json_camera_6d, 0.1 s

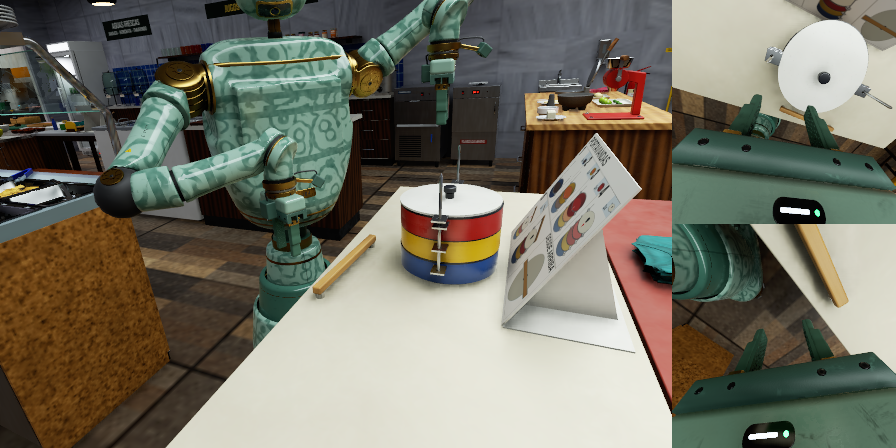R -104 49 847, 8 93 37, 60 25 -76, 50. L 241 -243 876, 8 92 37, -30 38 -88, 60. Base. Camera 446, -7 -92 -38
{"right": {"position": [-0.104, 0.049, 0.847], "rotation": [0.792, -0.284, 0.540, 0.605, 0.250, -0.756], "gripper": 0.050}, "left": {"position": [0.241, -0.243, 0.876], "rotation": [0.952, 0.040, -0.304, -0.296, 0.381, -0.876], "gripper": 0.060}, "base": [0.000, 0.000, 0.000]}

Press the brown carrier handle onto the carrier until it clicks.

{"right": {"position": [-0.104, 0.048, 0.847], "rotation": [0.792, -0.283, 0.540, 0.605, 0.250, -0.756], "gripper": 0.050}, "left": {"position": [0.241, -0.243, 0.876], "rotation": [0.952, 0.040, -0.304, -0.296, 0.380, -0.876], "gripper": 0.060}, "base": [0.001, -0.001, 0.103]}
